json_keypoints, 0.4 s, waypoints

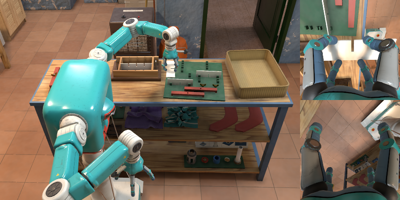R 298 -402 212, 0 0 -100, 0 100 0, 126, tips 0 -73 123, 72 0 123, 0 72 123, -72 0 123. L 445 362 219, 0 1 -100, 68 -74 -1, 64, tips 0 42 123, 41 0 123, 0 -35 123, -33 0 123. Base. Camera 429 -1112 1240, -6 75 -65, 100 4 -4
{"right": {"points": [297.9, -401.6, 332.4, 297.8, -474.8, 212.4, 297.9, -328.7, 212.3], "thumb": [0.0, -72.6, 123.2], "index": [72.4, 0.0, 123.3], "middle": [0.0, 72.4, 123.3], "ring": [-72.4, 0.0, 123.3]}, "left": {"points": [445.3, 361.3, 339.3, 473.5, 331.4, 219.0, 416.8, 393.3, 219.6], "thumb": [0.0, 42.0, 122.7], "index": [41.2, 0.0, 123.1], "middle": [0.0, -35.3, 123.0], "ring": [-33.4, 0.0, 122.9]}, "base": [0.0, 0.0, 0.000]}

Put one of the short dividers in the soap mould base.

{"right": {"points": [366.9, -366.6, 311.7, 414.3, -418.5, 190.1, 405.4, -274.5, 213.0], "index": [72.3, 0.0, 123.3], "ring": [-72.3, 0.0, 123.3]}, "left": {"points": [445.1, 361.0, 339.1, 468.4, 336.5, 218.8, 421.5, 387.6, 219.3], "thumb": [0.0, 31.7, 121.2], "index": [19.0, 0.0, 117.9], "middle": [0.0, -14.9, 116.9], "ring": [-13.5, 0.0, 115.8]}}
